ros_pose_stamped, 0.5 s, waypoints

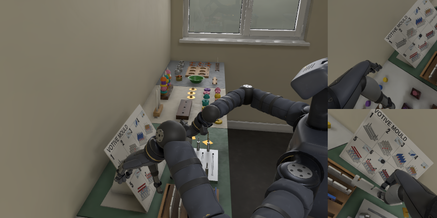R 526 13 133, 3 1 -100, 94 35 3, 0, tips 15 39 125, 16 54 126, 6 45 66, -10 42 58, -21 41 53. L 450 400 276, 0 0 -100, -100 0 0, 96, tips 15 12 123, 21 -106 124, 4 -106 125, -13 -107 122, -28 -104 102. Base. Camera 42 937 813, 48 -78 -41, -85 -52 -1
right_pose: {position: {x: 0.5257, y: 0.0125, z: 0.1327}, orientation: {x: 0.571, y: 0.821, z: 0.012, w: 0.010}}
right_gripper: {position: 0.0000}
right_thumb: {thumb_x: 0.0149, thumb_y: 0.0386, thumb_z: 0.1248}
right_index: {index_x: 0.0162, index_y: 0.0542, index_z: 0.1261}
right_middle: {middle_x: 0.0061, middle_y: 0.0445, middle_z: 0.0655}
right_ring: {ring_x: -0.0097, ring_y: 0.0416, ring_z: 0.0583}
right_little: {little_x: -0.0215, little_y: 0.0410, little_z: 0.0527}
left_pose: {position: {x: 0.4498, y: 0.4000, z: 0.2763}, orientation: {x: 0.707, y: -0.707, z: 0.000, w: 0.001}}
left_gripper: {position: 0.0960}
left_thumb: {thumb_x: 0.0151, thumb_y: 0.0120, thumb_z: 0.1231}
left_index: {index_x: 0.0211, index_y: -0.1057, index_z: 0.1242}
left_middle: {middle_x: 0.0040, middle_y: -0.1062, middle_z: 0.1253}
left_ring: {ring_x: -0.0125, ring_y: -0.1069, ring_z: 0.1215}
left_little: {little_x: -0.0281, little_y: -0.1044, little_z: 0.1022}
base: {forward: 0.0000, left: 0.0000, turn_left: 0.000}

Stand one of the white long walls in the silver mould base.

right_pose: {position: {x: 0.5380, y: -0.0981, z: 0.1112}, orientation: {x: 0.576, y: 0.817, z: 0.016, w: 0.014}}
right_thumb: {thumb_x: 0.0159, thumb_y: 0.0460, thumb_z: 0.1227}
right_index: {index_x: 0.0172, index_y: 0.0465, index_z: 0.1237}
right_middle: {middle_x: 0.0061, middle_y: 0.0445, middle_z: 0.0654}
right_ring: {ring_x: -0.0098, ring_y: 0.0417, ring_z: 0.0580}
right_little: {little_x: -0.0209, little_y: 0.0402, little_z: 0.0535}
left_pose: {position: {x: 0.4495, y: 0.3994, z: 0.2767}, orientation: {x: 0.707, y: -0.707, z: 0.000, w: 0.000}}
